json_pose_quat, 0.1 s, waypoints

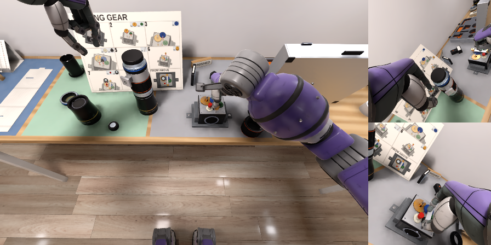R 482 -101 128, 0 0 -100, 100 -1 0, 11, tips 15 28 124, 15 66 126, 7 43 74, -10 40 66. L 481 220 323, 0 0 -100, -87 50 0, 11, tips 15 -28 124, 15 -65 126, 6 -44 74, -10 -40 66. Base. Head 0 57. Camera 138 0 524, 54 0 -84, 0 -100 0
{"right": {"position": [0.482, -0.101, 0.128], "rotation": [0.001, -0.711, -0.703, 0.000], "gripper": 0.011, "thumb": [0.015, 0.028, 0.124], "index": [0.015, 0.066, 0.126], "middle": [0.007, 0.043, 0.074], "ring": [-0.010, 0.040, 0.066]}, "left": {"position": [0.481, 0.220, 0.323], "rotation": [0.002, -0.501, 0.866, -0.001], "gripper": 0.011, "thumb": [0.015, -0.028, 0.124], "index": [0.015, -0.065, 0.126], "middle": [0.006, -0.044, 0.074], "ring": [-0.010, -0.040, 0.066]}, "base": [0.000, 0.000, 0.000], "head": [0.000, 0.996]}

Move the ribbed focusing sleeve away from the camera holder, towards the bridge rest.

{"right": {"position": [0.472, -0.146, 0.140], "rotation": [-0.001, -0.714, -0.700, 0.002], "gripper": 0.012, "middle": [0.006, 0.043, 0.073], "ring": [-0.010, 0.040, 0.065]}, "left": {"gripper": 0.012, "index": [0.015, -0.065, 0.125], "middle": [0.006, -0.044, 0.073], "ring": [-0.010, -0.040, 0.065]}, "head": [0.015, 0.989]}
